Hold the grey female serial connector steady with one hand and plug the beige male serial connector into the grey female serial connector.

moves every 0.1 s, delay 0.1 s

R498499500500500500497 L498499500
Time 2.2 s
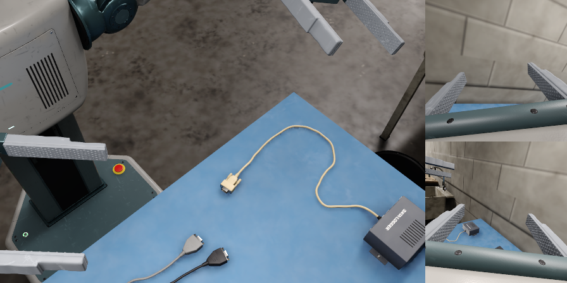C556 R471618302600507499499497400128e373679259 L556612358544507410419460458128e525619503

R500502502500499501500 L496505502499501500500
R502507504499498502494 L492515504497504500493
R505516508498496504500 L487530507494508501500
R509524511498495506495 L482544510491511501495
R511529513497494508500 L477553512489514501500
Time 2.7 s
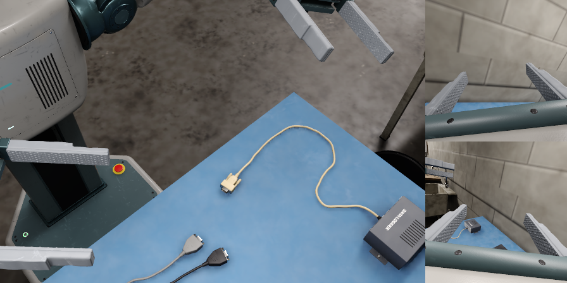C556 R472623304599511503503495400114e374680259 L553620359537502407416457466116e528633506

R511532513497493509494 L474557513488515500495
R509532513497493509500 L472558513488516499500
R508533512497493509494 L471558513488517498495
R507533511497493508500 L470558513488518497500
R508534511497493509495 L469558513489519497495
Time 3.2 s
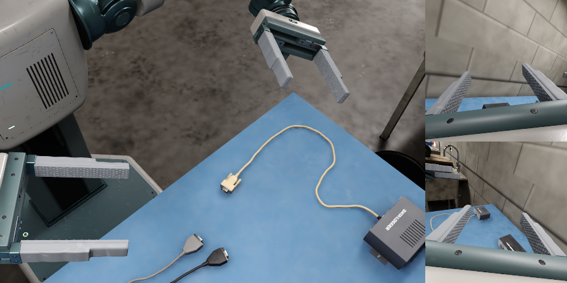C556 R477637309596524512514492401102e375684260 L542645365515485402411455494106e525673513

R508534511497493509500 L468557513489519495500
R507534511497492509494 L467556512490519493496
R507534510497492509500 L467554511491520491500
R506534510497493509494 L467551509493520490495
R507533510497493508500 L468547508495520488500
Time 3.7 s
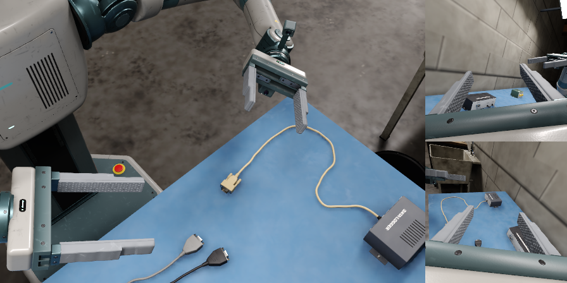C556 R481652314591537521526490404085e376688262 L529669369485470406410465525092e516697515

R506534510497493508495 L469543506498519486495
R506534510497493509500 L472538504501517484500e515489490
R505534509497493509494 L474534502505515482495
R505534509497493509500 L478530500508513482500
R505534509497493509494 L482527499510511481495
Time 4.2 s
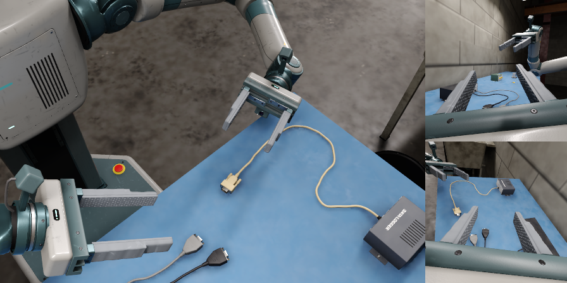C556 R484667318583549528537490408074e379691263 L518686371457479412413485546082e521694511

R505534509497493509500 L485525499512509482500
R505534509497493509495 L488523498514508482496
R505534509497493508500 L491521498516506483500
R505534509497493508494 L493520498517505483495
R504534509497493509500 L495519499517504483500
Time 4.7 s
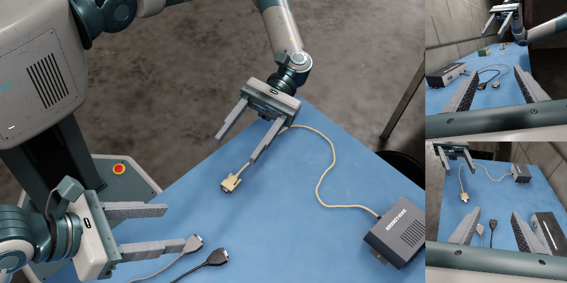C556 R487682322572561533548491413057e382694265 L513696370445509417416496555068e528680507

R504533508496493509495 L497519499518503484496
R504533508496493509500 L498518499518502484500
R504534508497493509500 L499518499518501485500
R504534508497493508500 L500518499518501485500
R504534508497493508500 L501519500519501485500
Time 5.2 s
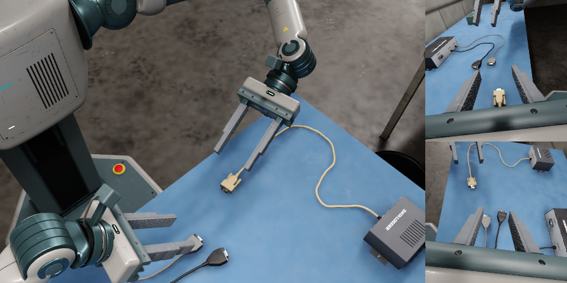C556 R490695325561570537557494418052e387695267 L513704369447538424418500557064e532676504

R504534507497493509500 L502519500520501485500
R503534507497493509500 L503519501520500486500
R503532507497493508500 L504518501519500487500
R502529506497494507500 L504517501517500488500
R502523506497495506500 L503513501514500490500
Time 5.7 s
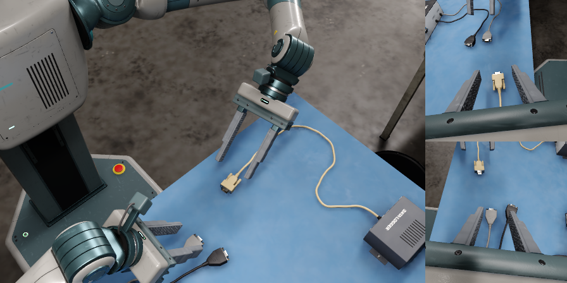C556 R492711328547579539566498425052e393698270 L514713369458569442419500558064e538681492

R501518505498496505500 L502510501511500492500
R500511503 L501506502507500495500
L499502501504500497500
hold
R499499500
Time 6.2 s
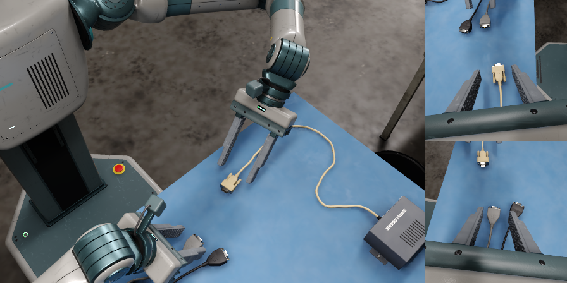C556 R492716330542582540569500428052e395699271 L515716370463578449419500558064e540682487

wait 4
R498498500 L498499500
L497498500
hold
hold
R498499500
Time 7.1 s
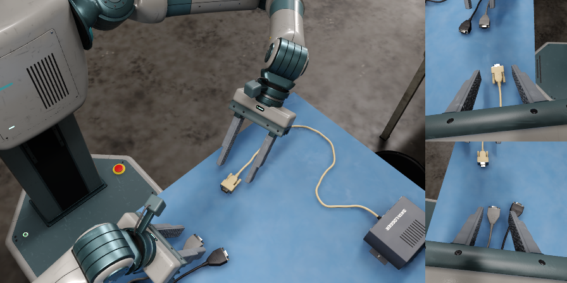C556 R492716329542582540569500428052e395699271 L515715370464578449419500558064e540682486

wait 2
R499504503500500500497 L496504498500500500493
R499509505 L494509496500500500481
R500516507500500500495 L492516494
R502520506 L492520494499501500500
R502519505 L493519495
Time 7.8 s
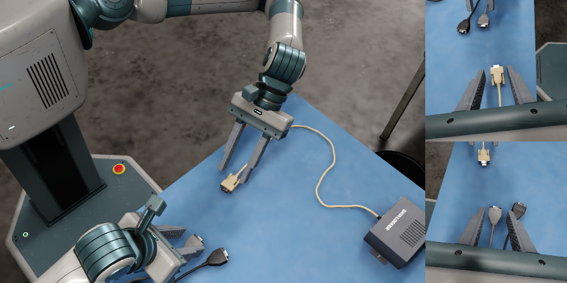C556 R492719331542582540569500428044e395702273 L513719368463578450419500558045e540685485

R502515504 L495516496
R501509502 L497510497
R500505501
hold
L499500500
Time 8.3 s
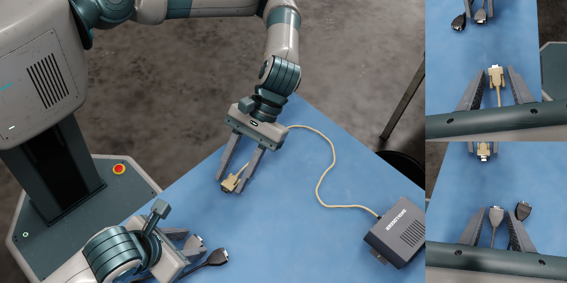C556 R494725332542582540569500428044e395704274 L512725367463578449419500559045e540687485

hold
R499499500500500500460 L499499500500500499460
R499499500500500500460 L499499500500500499460
R498499500500500500470 L498499500500500500460
hold
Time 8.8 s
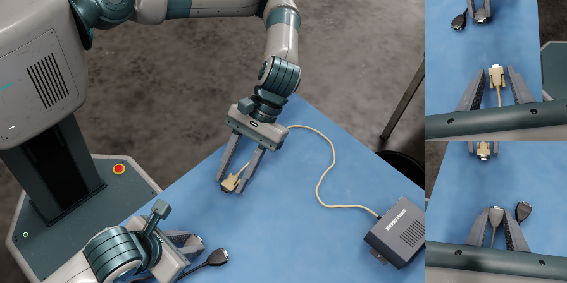C556 R494725332541582540569500428030e395704274 L512725367463578449419501559045e540687484

hold
R499499500 L499499500500500500460
hold
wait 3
L497494496500501500500
L495489490500502500500
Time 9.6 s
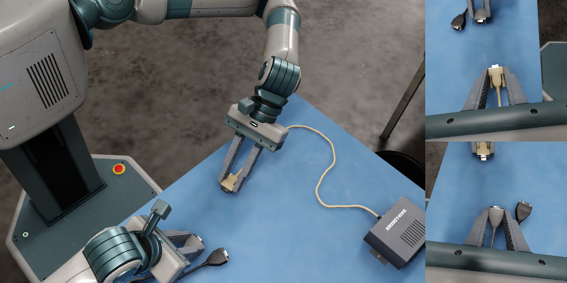C556 R493725332542582540569500427030e395704274 L512725367463578449419500559030e540687484

L492487479500504500500
L490488471500506499500
L488493464500507499500
L487497462500507500500
L485502462500506500500
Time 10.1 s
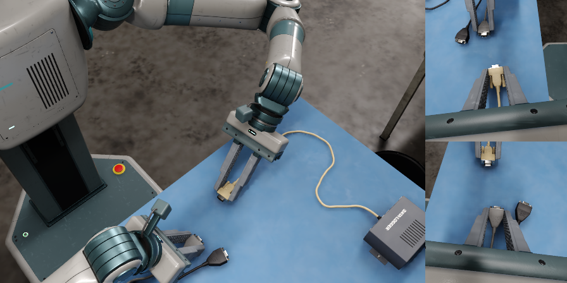C556 R494725332542582539569500427030e395704274 L509721356459578452424500565030e543693467

L484504463500506500500
L483506468500506499500
L484506473500505499500
L486506481500504500500
L489505488
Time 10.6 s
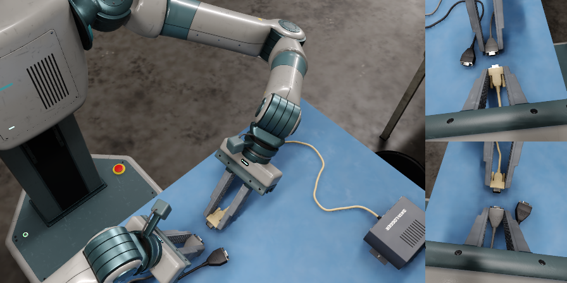C556 R494725332542582540569500427030e395704274 L503724342455578456430500571030e544699450

L493502494499502500500
hold
hold
L498499500500500500500
hold
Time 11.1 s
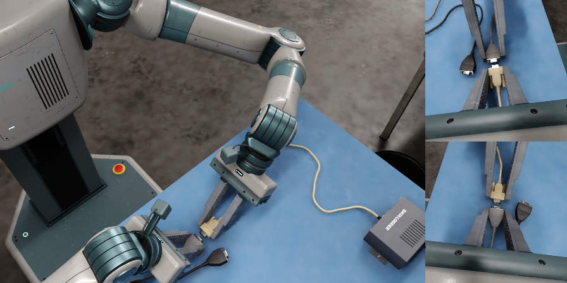C556 R493725332542582540569500427030e395704274 L501725340454578457431500573030e544700448

hold
L498499498
L498500496
L497500496
L496500496
R499499501 L495499497
R500499501 L495499497
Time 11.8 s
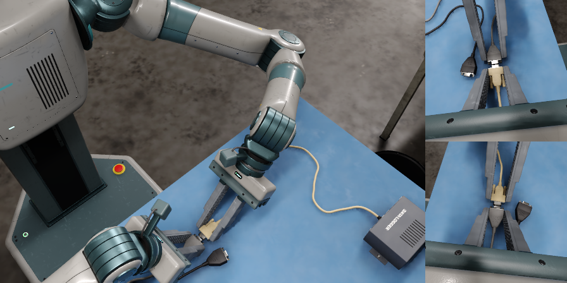C556 R493725332542582540569500427030e395704274 L500725338454578457431500573030e543700446

R501499502 L495499496
R502499503 L494499496499500501500
R502499504501500499500 L493499495
R503499505 L492499494
R504499506502500498500 L491499493
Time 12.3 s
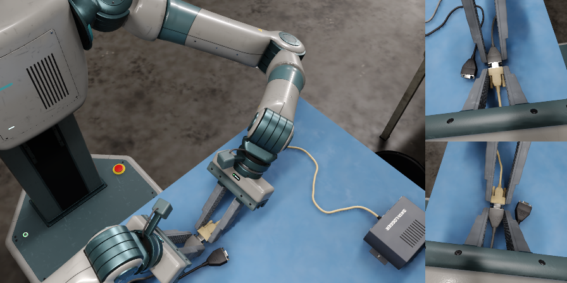C556 R494725332541583539569500427030e396704274 L499725338455578457431500572030e543700445

R505499507 L490499493498500502500
R505499508502500497500 L489499492
R506499508
R505499508 L490499493
hold
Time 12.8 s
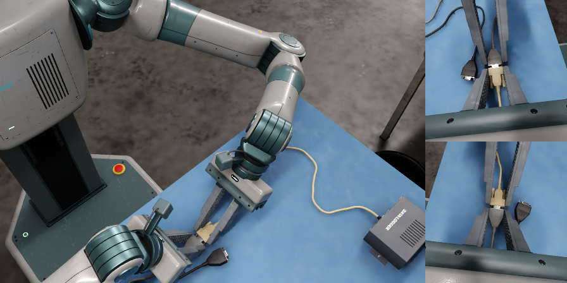C556 R494725332541582539568500427030e396704274 L499725337455578457431500572030e543701444

hold
R503499507 L492499495
R502499505502499498500 L493499497498501502500
R500499504501499499500 L495499499
R498499502 L497499501499501501500
R497499501 L499499501500500500500
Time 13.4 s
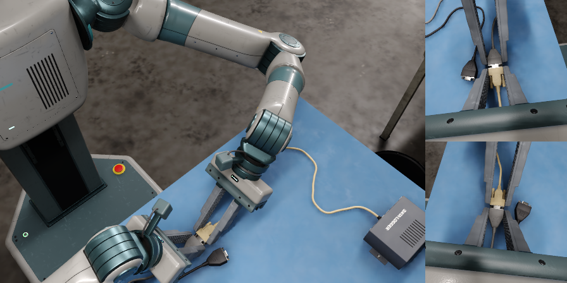C556 R494725332541582539568500427030e395704274 L499725337455578457431500573030e543701445

R497499500500500500500 L500499502
R497499499
hold
hold
R498499499 L500499501
R499499500500500500515 L500499500500500500514
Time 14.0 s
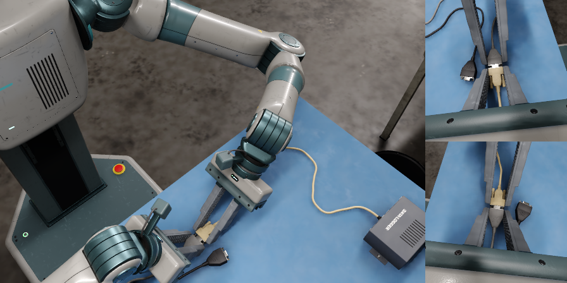C556 R493725332542582539569500427030e395704274 L499725337454578457431500573030e543701445

R499499500500500500513
hold
hold
R498498500 L499498501
R497490499 L500490502
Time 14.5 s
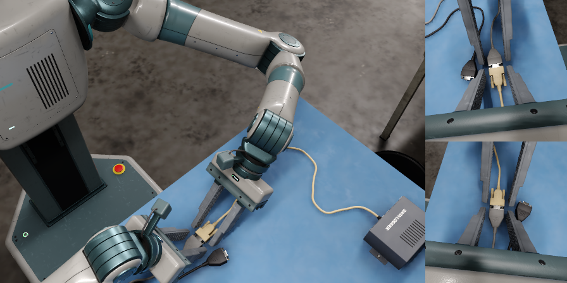C556 R493725332542582539569500427043e395704274 L499725337454578457431500573044e543701445

R495479497 L502479504
R491463493 L507464508e508479500
R487451488500500500527 L512453513500500499526e510472503
R481444484 L519445519e511468509
R477442480500500500540 L523444523500500500540e509469512
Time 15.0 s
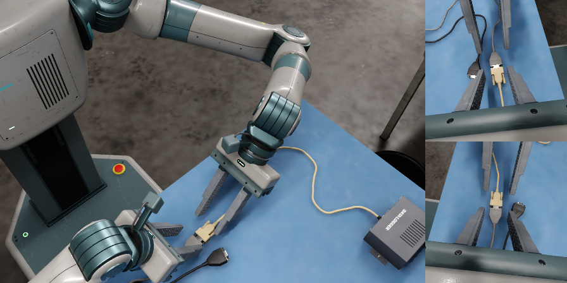C556 R490710329542582539568500427070e395695270 L503711341455578457431500572070e546692447

R476449480500500500519 L523451523500500500520e507473513
R479459482 L520461520
R486476489 L512477513
R492488494
R497496499500499500500
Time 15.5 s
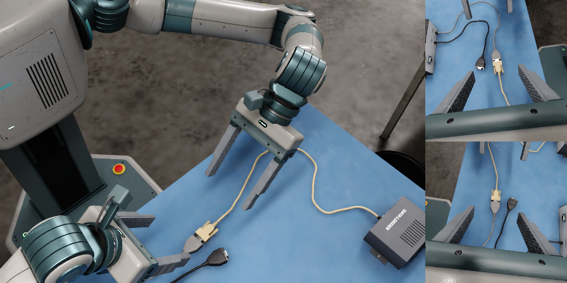C556 R483695322542582539568500427089e391686265 L511696348455578457431500572090e548684452

hold
hold
hold
hold
L499499500
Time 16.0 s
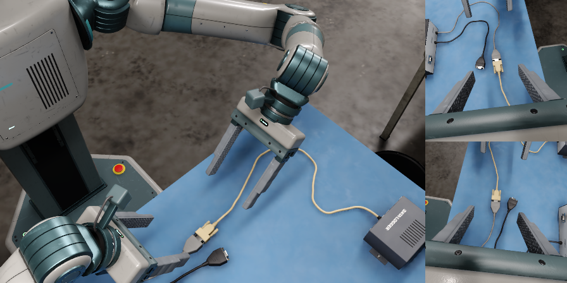C556 R483695322542582539569500427089e391686265 L511696348455578457431500572090e548684452

hold
hold
hold
hold
hold
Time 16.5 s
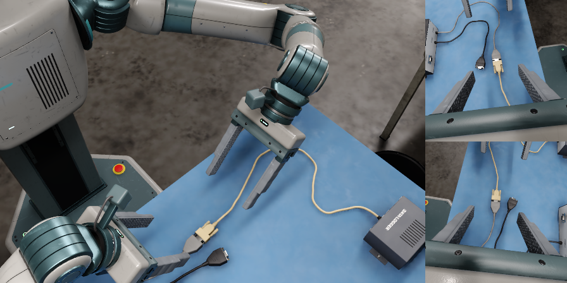C556 R483695322542582539569500427089e391686265 L511696348455578457431500572090e548684452

done
